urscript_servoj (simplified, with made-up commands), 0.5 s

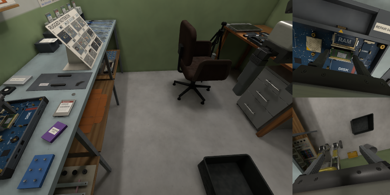R joints -14 120 37 126 -54 88 -131, 305 -266 1140, 0 0 -100, 0 -100 0, 110. L joints 89 74 -109 65 -82 72 89, 415 572 888, -1 1 -100, 99 16 -1, 75. Torso joints 440. Base. Camera 120 -3 1314, 69 -2 -72, -3 -100 0
right: servoj([-0.2421, 2.1009, 0.6521, 2.2013, -0.9483, 1.5373, -2.2805])
right: rq_move(0)
left: servoj([1.5487, 1.2899, -1.9040, 1.1386, -1.4345, 1.2539, 1.5579])
left: rq_move(80)
set_torso([0.440])
set_base([0.000, 0.000, 0.0000])

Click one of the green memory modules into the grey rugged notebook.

left: servoj([1.5601, 1.2929, -1.8956, 1.1398, -1.4316, 1.2751, 1.5536])
left: rq_move(89)
set_base([0.000, 0.000, -0.0001])
